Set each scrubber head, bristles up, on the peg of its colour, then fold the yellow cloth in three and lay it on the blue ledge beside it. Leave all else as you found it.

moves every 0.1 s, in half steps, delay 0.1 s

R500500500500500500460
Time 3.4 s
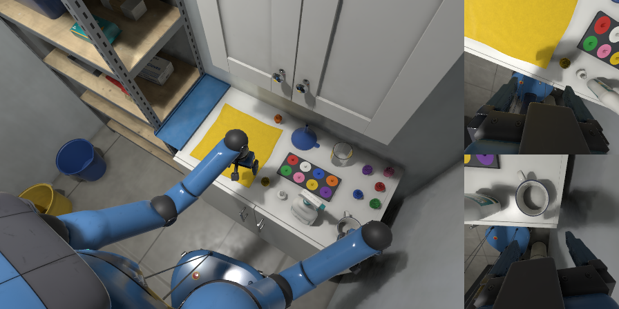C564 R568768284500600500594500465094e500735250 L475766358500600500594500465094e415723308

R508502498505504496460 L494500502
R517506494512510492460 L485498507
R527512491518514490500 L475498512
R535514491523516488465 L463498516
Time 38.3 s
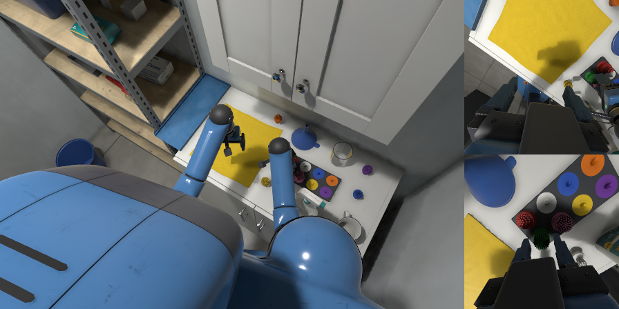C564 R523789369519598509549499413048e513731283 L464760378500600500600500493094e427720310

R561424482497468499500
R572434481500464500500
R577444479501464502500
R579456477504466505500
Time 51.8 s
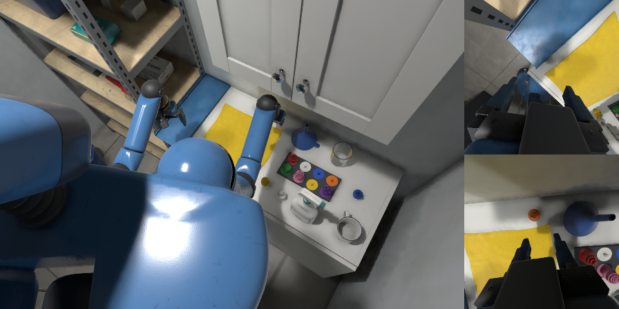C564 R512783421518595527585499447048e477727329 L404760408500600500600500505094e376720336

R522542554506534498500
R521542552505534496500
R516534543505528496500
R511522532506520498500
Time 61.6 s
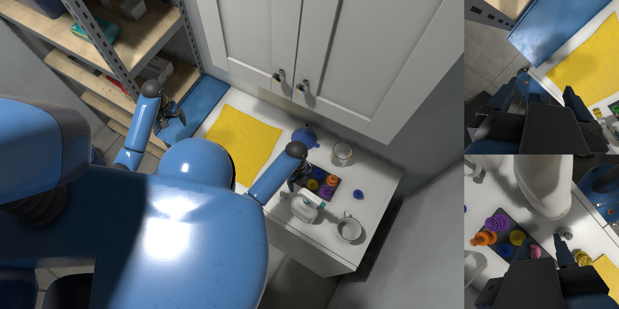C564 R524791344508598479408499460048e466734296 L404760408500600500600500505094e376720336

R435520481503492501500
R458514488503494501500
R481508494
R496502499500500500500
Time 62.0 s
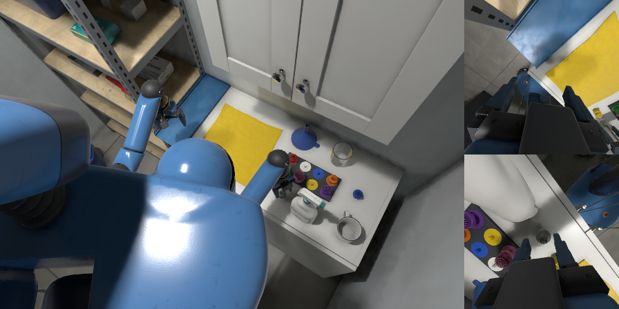C564 R513794341509598482410500456048e460733288 L404760408500600500600500505094e376720336

hold
hold
R500524500
R500548500
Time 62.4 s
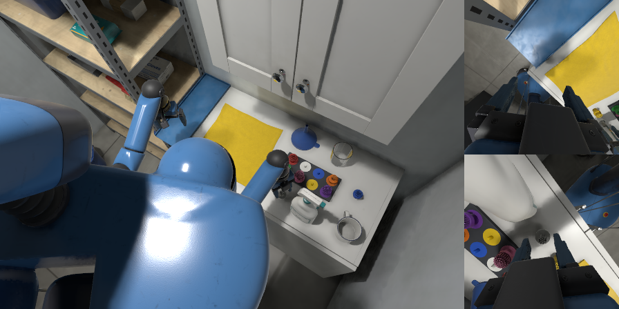C564 R513796342509598481410500456048e460733289 L404760408500600500600500505094e376720336

R500554500
R500546500
R500528500
hold
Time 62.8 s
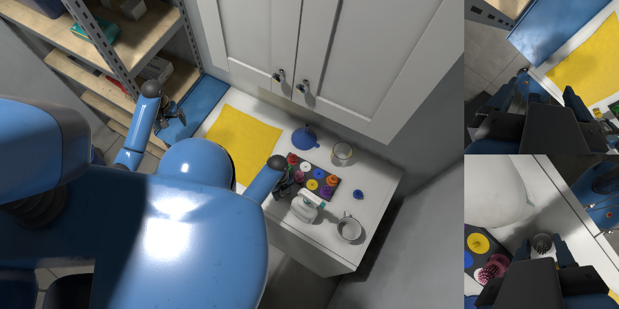C564 R513806342509598481410500456048e461733290 L404760408500600500600500505094e376720336

hold
hold
R500498500500500500478
hold
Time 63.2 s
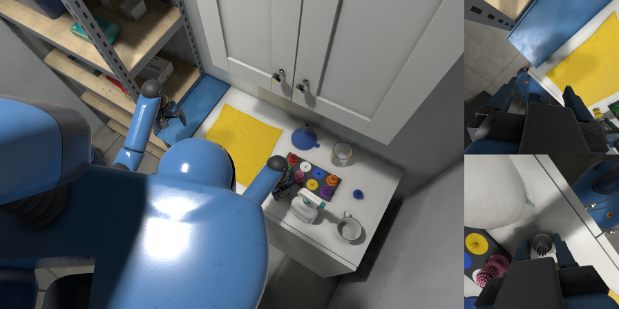C564 R513806342509598481410500456048e461733290 L404760408500600500600500505094e376720336

R500500500
hold
hold
hold
R500494500
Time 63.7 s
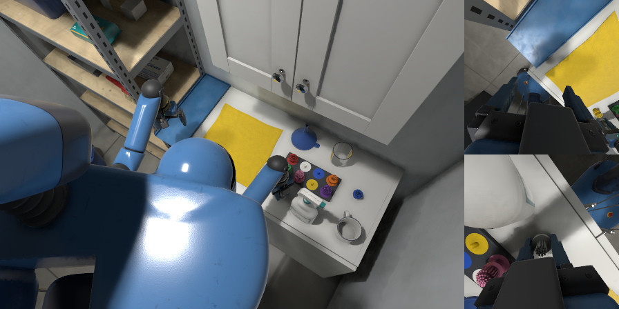C564 R513806342509598481410500456036e461733290 L404760408500600500600500505094e376720336

R501472504
R506448511
R518440536501500504500
R531442562
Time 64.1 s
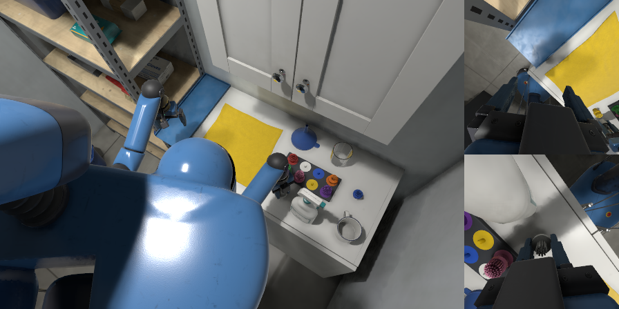C564 R514799344509598482410500456036e463733292 L404760408500600500600500505094e376720336

R541446573501500504500
R546452576
R554460575
R558472569498500501500
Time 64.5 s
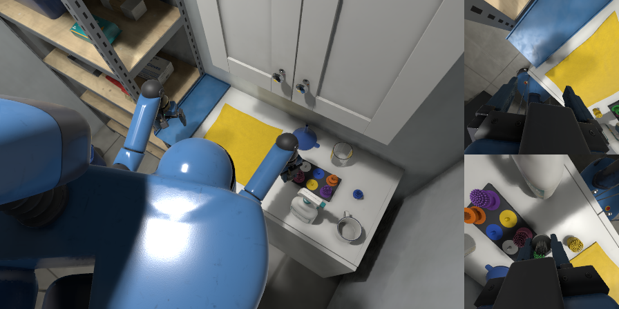C564 R524787360506598482410498456036e474733308 L404760408500600500600500505094e376720336

R565504557
R567536544499500496500
R553546527
R536542514501498496500
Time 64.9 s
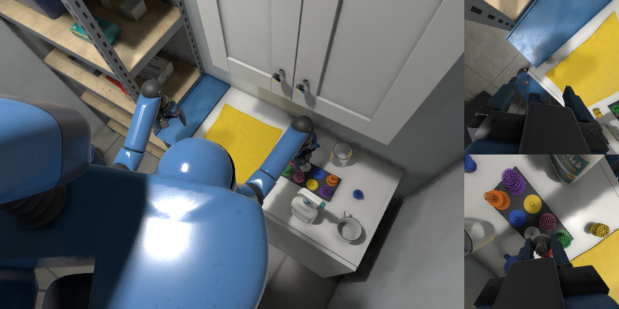C564 R538790371507598480410498456036e485728321 L404760408500600500600500505094e376720336

R516526505
hold
hold
hold
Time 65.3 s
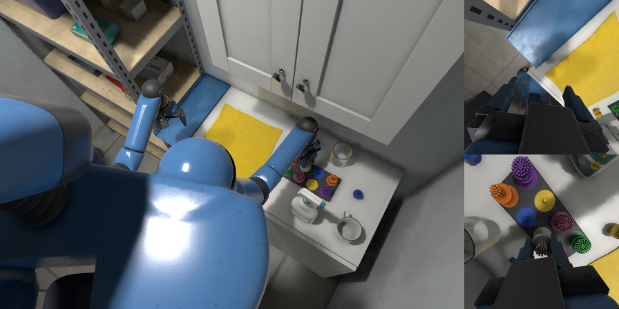C564 R541795373509598481410499456036e486728322 L404760408500600500600500505094e376720336

R500500500
R500508500
R500522500
R500530500
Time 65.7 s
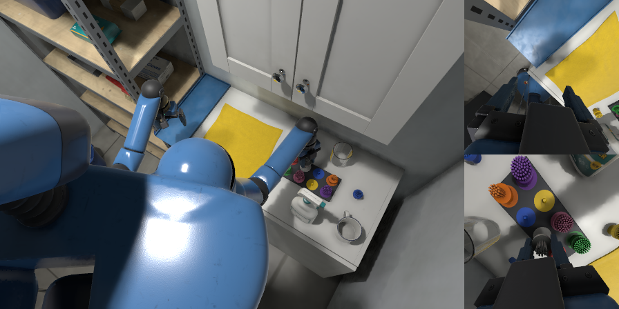C564 R541796373509598481410499456036e486728322 L404760408500600500600500505094e376720336

R500526500
R500520500
R500516500
R500510500
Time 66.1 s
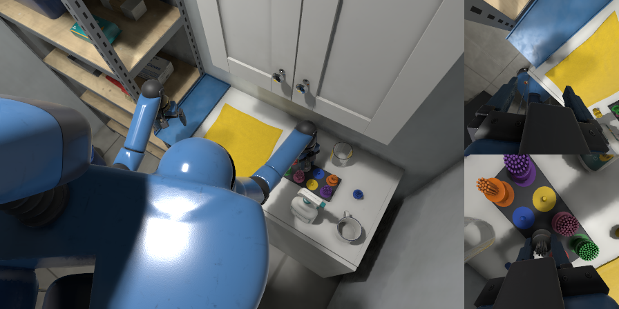C564 R541802373509598481410499456036e487727323 L404760408500600500600500505094e376720336

hold
hold
R499502498500500500514
R499502498500500500512
hold
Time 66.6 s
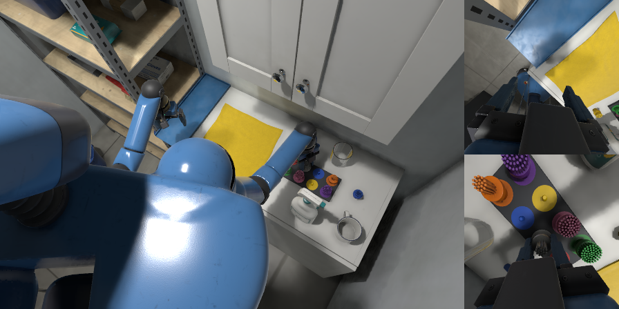C564 R541803373509598481410500456036e487727323 L404760408500600500600500505094e376720336

hold
hold
hold
R500482500
